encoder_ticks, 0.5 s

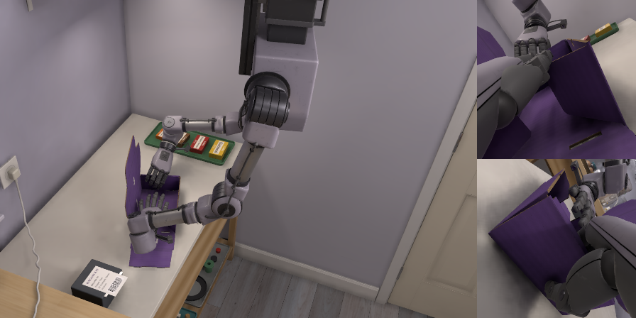R joints -1 -1 84 55 -74 -114, 407 -102 26, 36 27 -90, -12 96 24, 4, tips 16 41 121, 21 59 125, 5 60 124, -12 62 120, -32 65 109. L joints 9 2 61 71 -83 -101, 369 79 4, -7 -50 -86, -11 86 -49, 28, tips 48 -106 74, 30 -143 97, 5 -153 102, -20 -145 97, -44 -123 82. Torso joints 679. Base. Camera 112 1337 1380, -1 -77 -64, -100 -5 7
2040,2041,3007,2674,1204,752,4,16,41,121,21,59,125,5,60,124,-12,62,120,-32,65,109,2152,2075,2742,2852,1106,893,28,48,-106,74,30,-143,97,5,-153,102,-20,-145,97,-44,-123,82,679,0,0,2048

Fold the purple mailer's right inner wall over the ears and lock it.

1992,2006,3067,2593,1266,729,1,19,66,109,21,41,118,5,51,121,-12,60,120,-31,59,108,2156,2078,2720,2859,1107,882,28,50,-106,74,30,-143,97,5,-154,102,-21,-145,97,-44,-123,84,678,0,0,2048
